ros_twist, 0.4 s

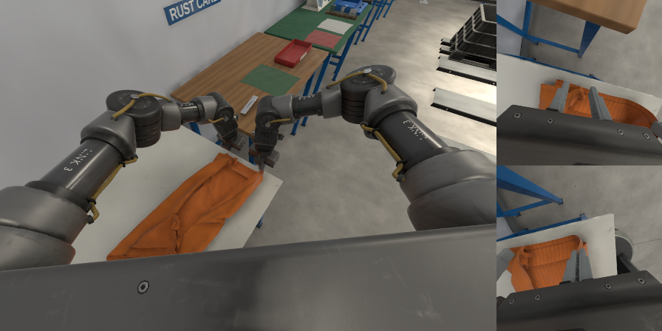R 501 -99 96, 0 0 -100, -63 -78 0, 3. L 621 11 81, 20 -13 -97, -58 -82 -2, 37. Base. Head -5 58. Camera 119 -6 733, 53 -5 -85, -9 -100 0

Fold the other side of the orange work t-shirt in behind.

right_twist: {linear: {x: 0.016, y: 0.012, z: -0.004}, angular: {x: 0.00, y: 0.00, z: 0.00}}
right_gripper: {position: 0.004}
left_twist: {linear: {x: 0.018, y: 0.026, z: 0.039}, angular: {x: -0.08, y: 0.12, z: 0.54}}
left_gripper: {position: 0.037}
cmd_vel: {linear: {x: 0.000, y: 0.000}, angular: {z: 0.000}}
head: {pan: 0.00, tilt: 0.00}
